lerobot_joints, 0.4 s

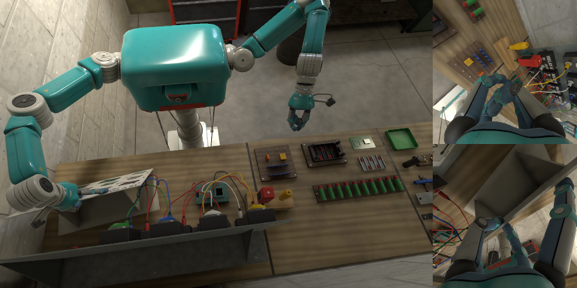R joints 101 57 -83 61 -72 106 17, 539 -343 1113, -15 -3 -99, -98 -15 15, 0, tips 0 -11 123, 91 0 112, 0 2 122, -86 0 117. L joints 43 133 -30 129 -63 45 40, 387 418 1166, 62 -8 -78, 77 23 59, 0, tips 0 -22 80, 6 0 122, 0 8 98, -6 0 122. Torso joints 442. Base. Camera 735 82 1860, -41 6 -91, 11 99 1
{"right_j1.pos": 100.7, "right_j2.pos": 57.5, "right_j3.pos": -83.1, "right_j4.pos": 61.3, "right_j5.pos": -71.7, "right_j6.pos": 106.1, "right_j7.pos": 16.6, "right_grip.pos": 0, "right_thumb_x.pos": 0.0, "right_thumb_y.pos": -11.3, "right_thumb_z.pos": 123.1, "right_index_x.pos": 91.2, "right_index_y.pos": 0.0, "right_index_z.pos": 112.2, "right_middle_x.pos": 0.0, "right_middle_y.pos": 2.5, "right_middle_z.pos": 121.9, "right_ring_x.pos": -86.1, "right_ring_y.pos": 0.0, "right_ring_z.pos": 116.7, "left_j1.pos": 43.4, "left_j2.pos": 133.2, "left_j3.pos": -30.5, "left_j4.pos": 128.8, "left_j5.pos": -63.4, "left_j6.pos": 44.9, "left_j7.pos": 40.0, "left_grip.pos": 0, "left_thumb_x.pos": 0.0, "left_thumb_y.pos": -21.9, "left_thumb_z.pos": 80.0, "left_index_x.pos": 5.8, "left_index_y.pos": 0.0, "left_index_z.pos": 122.3, "left_middle_x.pos": 0.0, "left_middle_y.pos": 7.6, "left_middle_z.pos": 98.5, "left_ring_x.pos": -6.2, "left_ring_y.pos": 0.0, "left_ring_z.pos": 122.3, "t1.pos": 441.6, "forward.pos": 0.0, "left.pos": 0.0, "turn_left.pos": 0.0}

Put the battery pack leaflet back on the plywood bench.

{"right_j1.pos": 100.7, "right_j2.pos": 57.6, "right_j3.pos": -83.0, "right_j4.pos": 61.5, "right_j5.pos": -71.7, "right_j6.pos": 106.0, "right_j7.pos": 16.7, "right_grip.pos": 25, "right_thumb_x.pos": 0.0, "right_thumb_y.pos": -29.0, "right_thumb_z.pos": 122.3, "right_index_x.pos": 94.1, "right_index_y.pos": 0.0, "right_index_z.pos": 109.8, "right_middle_x.pos": 0.0, "right_middle_y.pos": 23.4, "right_middle_z.pos": 122.7, "right_ring_x.pos": -94.2, "right_ring_y.pos": 0.0, "right_ring_z.pos": 110.7, "left_j1.pos": 43.4, "left_j2.pos": 133.2, "left_j3.pos": -30.5, "left_j4.pos": 128.8, "left_j5.pos": -63.4, "left_j6.pos": 44.9, "left_j7.pos": 40.0, "left_grip.pos": 0, "left_thumb_x.pos": 0.0, "left_thumb_y.pos": -23.4, "left_thumb_z.pos": 85.1, "left_index_x.pos": 5.7, "left_index_y.pos": 0.0, "left_index_z.pos": 121.8, "left_middle_x.pos": 0.0, "left_middle_y.pos": 16.4, "left_middle_z.pos": 87.1, "left_ring_x.pos": -5.8, "left_ring_y.pos": 0.0, "left_ring_z.pos": 121.8, "t1.pos": 441.6, "forward.pos": 0.2, "left.pos": 0.0, "turn_left.pos": 0.0}
